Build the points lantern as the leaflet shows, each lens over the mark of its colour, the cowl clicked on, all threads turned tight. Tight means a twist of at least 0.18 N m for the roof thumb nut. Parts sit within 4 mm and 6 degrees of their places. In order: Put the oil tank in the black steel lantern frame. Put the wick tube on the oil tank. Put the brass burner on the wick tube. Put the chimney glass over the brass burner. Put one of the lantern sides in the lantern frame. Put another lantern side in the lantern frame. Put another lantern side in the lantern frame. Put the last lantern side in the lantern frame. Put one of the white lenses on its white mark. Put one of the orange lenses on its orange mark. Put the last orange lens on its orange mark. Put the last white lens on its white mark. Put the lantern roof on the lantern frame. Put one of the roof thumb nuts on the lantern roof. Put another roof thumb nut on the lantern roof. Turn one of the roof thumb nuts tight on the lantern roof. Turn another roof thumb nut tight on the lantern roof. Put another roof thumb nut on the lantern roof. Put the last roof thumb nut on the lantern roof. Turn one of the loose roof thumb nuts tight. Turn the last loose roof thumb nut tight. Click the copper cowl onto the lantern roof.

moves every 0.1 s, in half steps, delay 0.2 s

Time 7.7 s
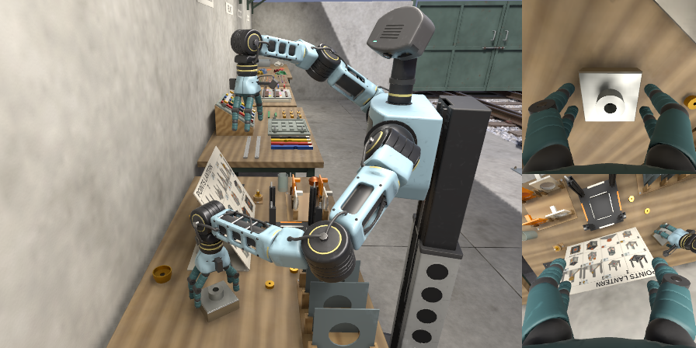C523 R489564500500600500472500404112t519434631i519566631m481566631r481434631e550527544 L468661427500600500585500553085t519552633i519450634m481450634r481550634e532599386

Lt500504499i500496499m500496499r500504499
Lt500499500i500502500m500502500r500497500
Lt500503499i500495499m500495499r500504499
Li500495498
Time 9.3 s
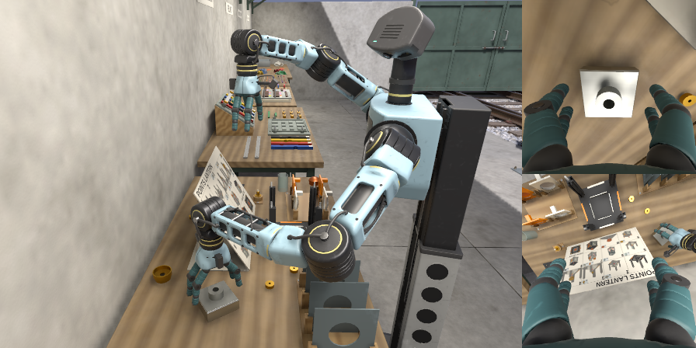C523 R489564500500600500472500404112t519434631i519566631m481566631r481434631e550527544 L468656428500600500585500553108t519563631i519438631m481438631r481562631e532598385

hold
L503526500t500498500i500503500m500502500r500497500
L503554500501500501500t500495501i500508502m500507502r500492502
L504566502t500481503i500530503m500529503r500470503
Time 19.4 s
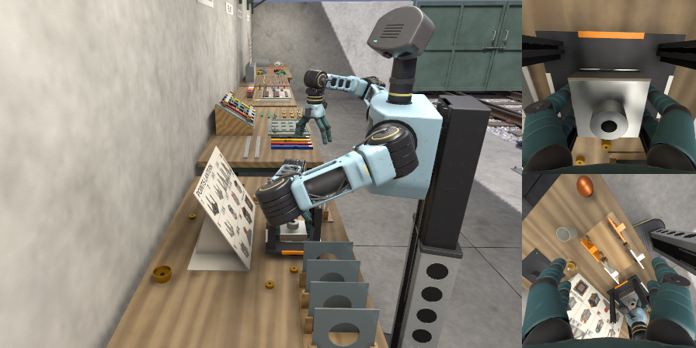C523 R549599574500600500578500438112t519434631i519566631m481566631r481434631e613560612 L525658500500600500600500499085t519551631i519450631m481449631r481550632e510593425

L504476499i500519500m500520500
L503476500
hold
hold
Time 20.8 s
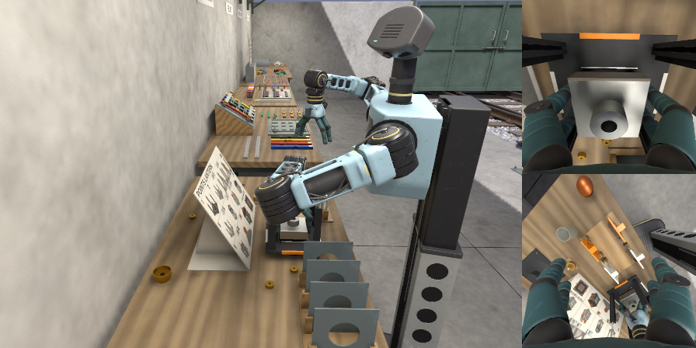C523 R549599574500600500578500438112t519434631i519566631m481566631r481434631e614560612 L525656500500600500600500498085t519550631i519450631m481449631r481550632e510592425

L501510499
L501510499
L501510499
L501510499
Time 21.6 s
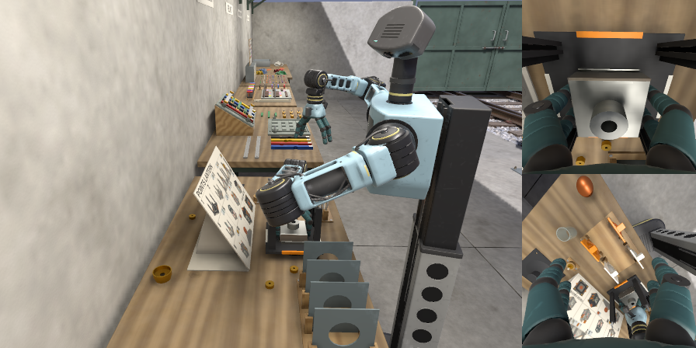C523 R549599574500600500578500438112t519434631i519566631m481566631r481434631e614560612 L525659500500600500600500498085t519550631i519449631m481449631r481550632e510593426

hold
hold
hold
hold
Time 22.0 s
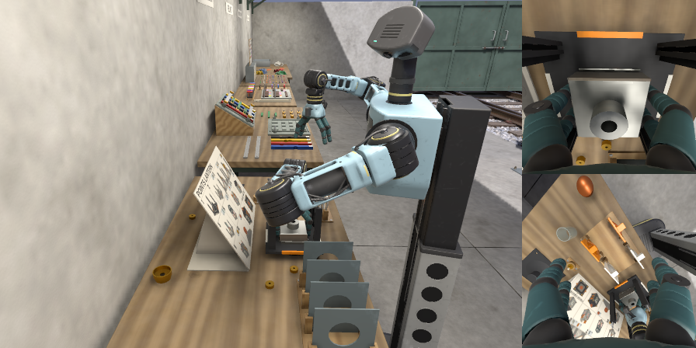C523 R549599574500600500578500438112t519434631i519566631m481566631r481434631e613560612 L525658500500600500600500498085t519550631i519450631m481449631r481550632e510593425

L501502499501500499500
L503504497
L503506497
L503510497
hold
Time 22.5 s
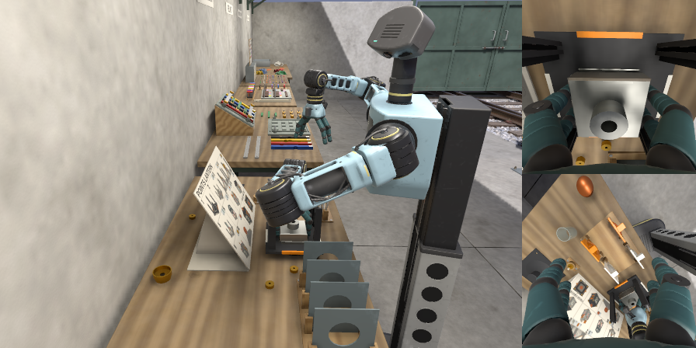C523 R549599574500600500578500438112t519434631i519566631m481566631r481434631e614560612 L525659500501600501600499498085t519550631i519449631m481449631r481550632e510594425

L501498499i500518501m500519501r500482501
hold
hold
hold
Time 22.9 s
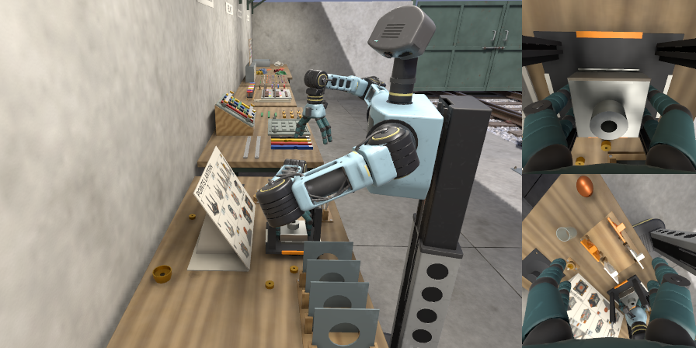C523 R549599574500600500578500438112t519434631i519566631m481566631r481434631e614560612 L525658500500600501600500498085t519550631i519449631m481449631r481550632e510594425

hold
hold
L501488499499500499500i500520501m500521501
L500476497t500487501i500521501m500522500r500481500
L501476499
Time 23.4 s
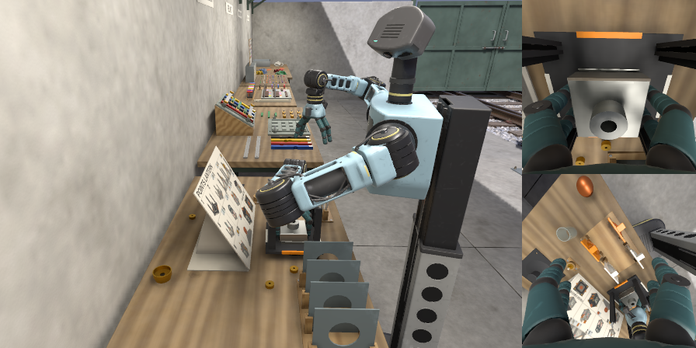C523 R549599574500600500578500438112t519434631i519566631m481566631r481434631e614560612 L525658500501600501600499498085t519550631i519449631m481449631r481550632e510594425

Lt500486501i500522500m500523500r500480500
Lt500485501i500523500m500524500r500478500
Lt500484501i500524500m500525500
hold
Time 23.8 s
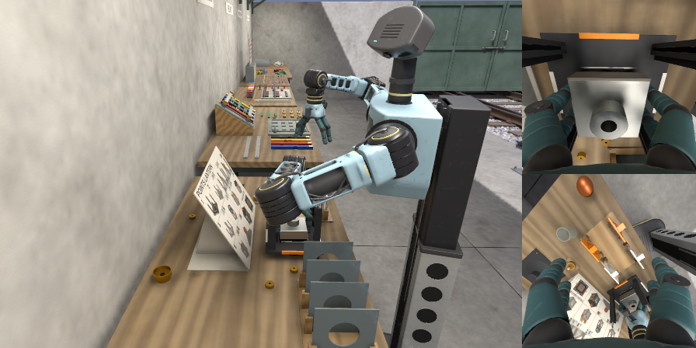C523 R549599574500600500578500438112t519434631i519566631m481566631r481434631e614560612 L525655500501600500600499498085t519550631i519449631m481449631r481550632e510593425

L500498497
L500500497500498503500i500525500m500526500r500477500
Lt500483500
L501504499m500527499r500476499
L503506497i500526499
L501510499i500525500m500526500
L500510497t500485501i500524500m500524500r500478500
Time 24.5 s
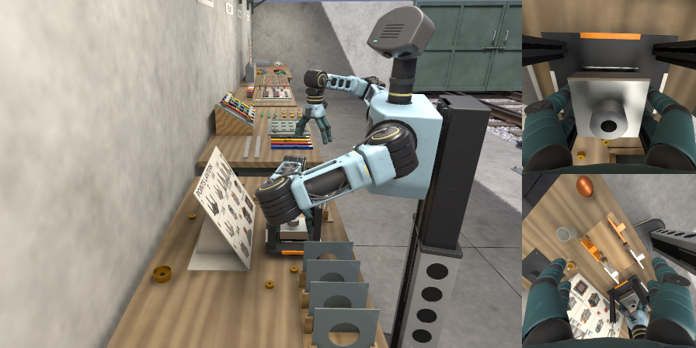C523 R549599574500600500578500438112t519434631i519566631m481566631r481434631e614560612 L525656500500600500600500499084t519550631i519449631m481449631r481550632e510593425

L500510497i500522500m500523500r500479500
L502510496t500486501m500522500r500480500
L503510497m500523500
L501510499t500485501i500523500m500524500r500479500
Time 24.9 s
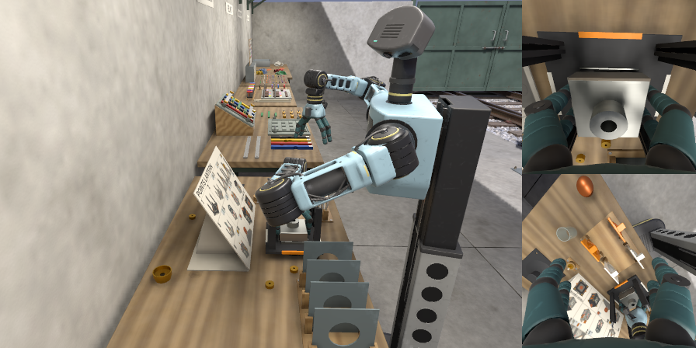C523 R549599574500600500578500438112t519434631i519566631m481566631r481434631e614560612 L525658500500600500600500499085t519550631i519449631m481449631r481550632e510593426

L501508499m500525500
L501498499
hold
hold
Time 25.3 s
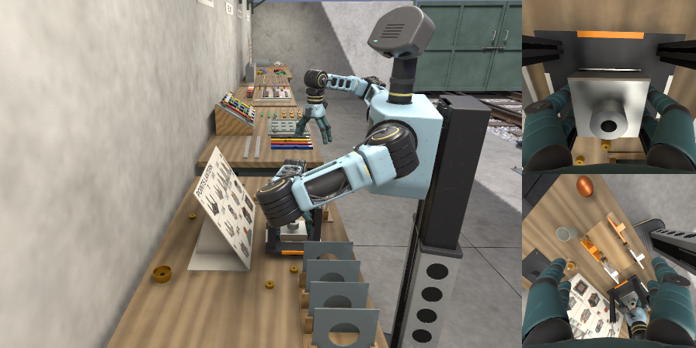C523 R549599574500600500578500438112t519434631i519566631m481566631r481434631e614560612 L525659500500600500600500499085t519550631i519449631m481449631r481550632e510594426

hold
hold
hold
Lt500484501i500524500r500477500
L501502499m500526500
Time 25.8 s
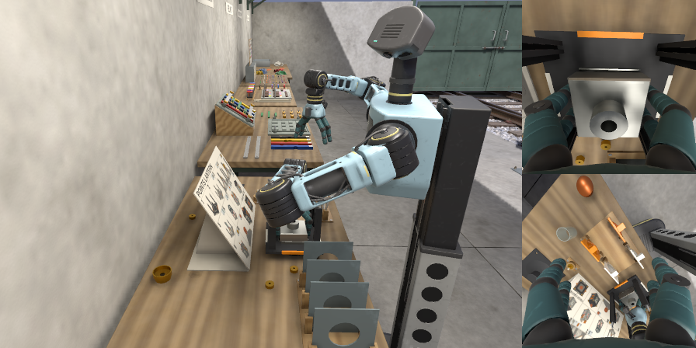C523 R549599574500600500578500438112t519434631i519566631m481566631r481434631e614560612 L525658500500600500600500499085t519550631i519449631m481449631r481550632e510594426

L503504497501502499500i500525500
L503506497
L503510497t500483500m500527499
hold
L501498499500500500500
Lt500484501m500526500
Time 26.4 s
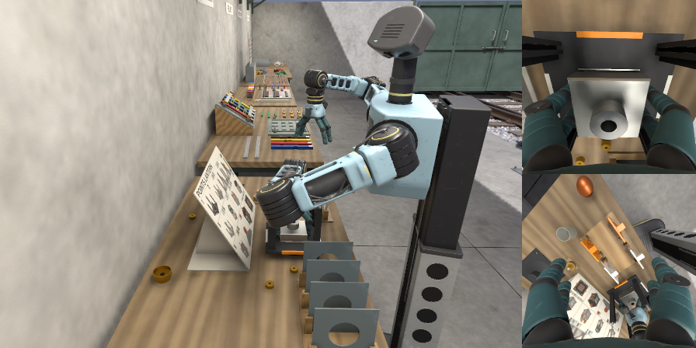C523 R549599574500600500578500438112t519434631i519566631m481566631r481434631e614560612 L525659500500600501600500498084t519550631i519449631m481449631r481550632e510594425

hold
hold
hold
hold
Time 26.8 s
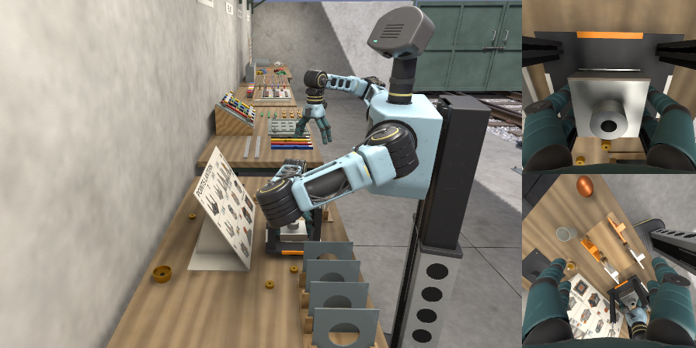C523 R549599574500600500578500438112t519434631i519566631m481566631r481434631e613560612 L525658500500600500600500499084t519550631i519449631m481449631r481550632e510594425

L503488497
L503476497
L501476499
hold
hold
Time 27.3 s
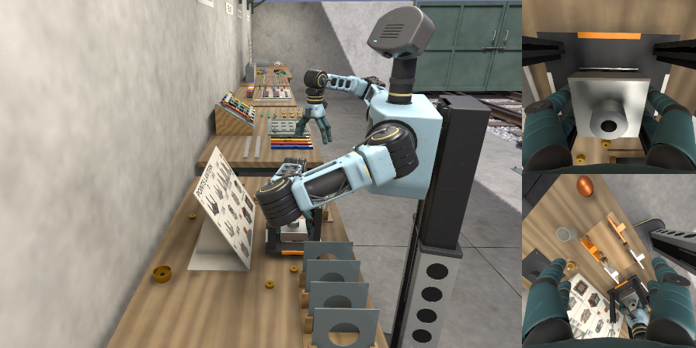C523 R549599574500600500578500438112t519434631i519566631m481566631r481434631e614560612 L525656500500600500600500499084t519550631i519450631m481449631r481550632e510594425

hold
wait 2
L500500497501500499500
L500504497
L500506497
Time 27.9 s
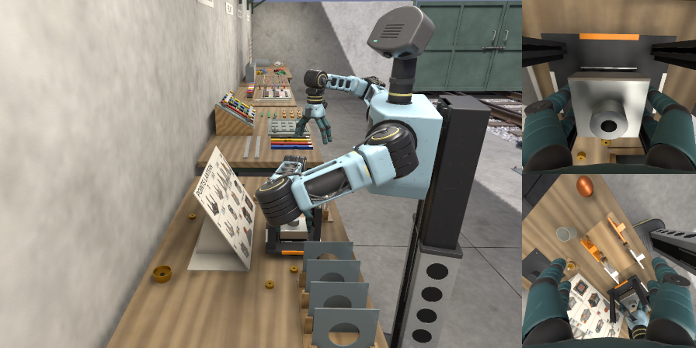C523 R549599574500600500578500438112t519434631i519566631m481566631r481434631e614560612 L525655500500600500600500498084t519550631i519450631m481449631r481550632e510593425

L502510496
L502510496
L503510497
L501510499
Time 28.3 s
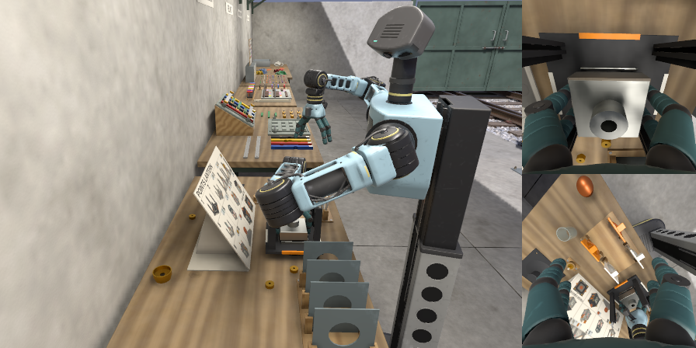C523 R549599574500600500578500438112t519434631i519566631m481566631r481434631e614560612 L525657500501600501600499498084t519550631i519450631m481449631r481550632e510593425

L501510499
L501510499
L500510497
L500498497
